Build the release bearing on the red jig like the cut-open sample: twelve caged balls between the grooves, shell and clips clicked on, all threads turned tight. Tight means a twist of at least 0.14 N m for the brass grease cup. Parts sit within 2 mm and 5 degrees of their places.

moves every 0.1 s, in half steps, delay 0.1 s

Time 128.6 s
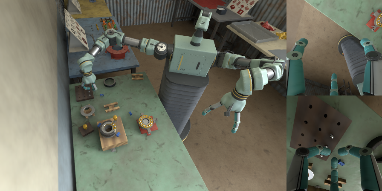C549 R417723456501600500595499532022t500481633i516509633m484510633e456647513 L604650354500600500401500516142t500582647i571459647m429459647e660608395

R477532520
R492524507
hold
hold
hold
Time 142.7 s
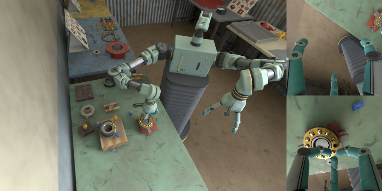C549 R523716395500600500543500590017t500483633i514508632m486508633e469668439 L604650354500600500401500516142t500582647i571459647m429459647e659608395

R384490558500524500500
R372500563500528500500
R368504565500528500500
R368508565500528500500
R366508565500530502500
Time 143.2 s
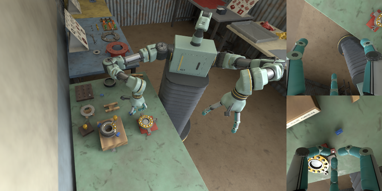C549 R502715405501600500556500583021t500481632i516509632m484509633e458665460 L604650354500600500401500516142t500582647i571459647m429459647e659608395

R366508565500530502500
R366508565500530502500
R366508565500530500500
R366508565500530500500
R366510565500528500500
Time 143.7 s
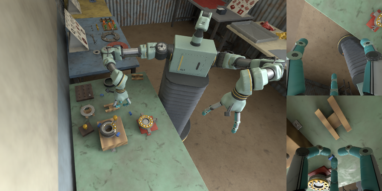C549 R476717416500600500571500570021t500481632i516509632m484509633e453660484 L604650354500600500401500516142t500582647i571459647m429459647e659608395

R366510565500528502500
R366508565500528502500
R366508565500530502500
R366508565500530502500
R366510565500530502500
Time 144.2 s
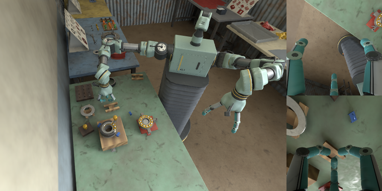C549 R449720428501600500583499555022t500481632i516509632m484509633e453654499 L604650354500600500401500516142t500582647i571459647m429459647e659608395

R366510565500528502500
R372512565500528502500
R389518555500524502500
R415524544500520502500
R446532530
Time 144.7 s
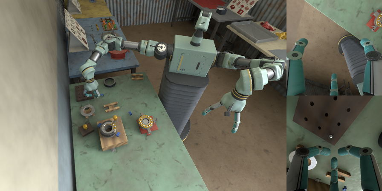C549 R424722440501600500592499539022t500481632i516509632m484509633e453652503 L604650354500600500401500516142t500582647i571459647m429459647e660608395

R473534516
R490526507
hold
hold
hold
